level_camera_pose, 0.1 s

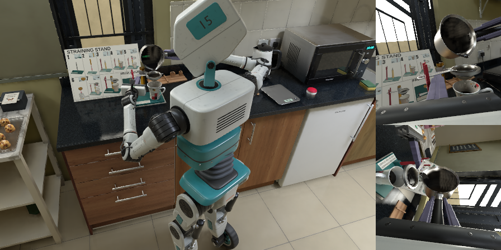R -104 664 1510, -93 16 33, -9 -97 22, 26. L -266 779 1439, 5 -2 100, 100 0 -5, 0. Base. Camera 1850, 2 62 79, 100 -3 0
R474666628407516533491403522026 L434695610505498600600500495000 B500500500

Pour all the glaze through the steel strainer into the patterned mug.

R474666628407515533492403522001 L434695610505500600600500495000
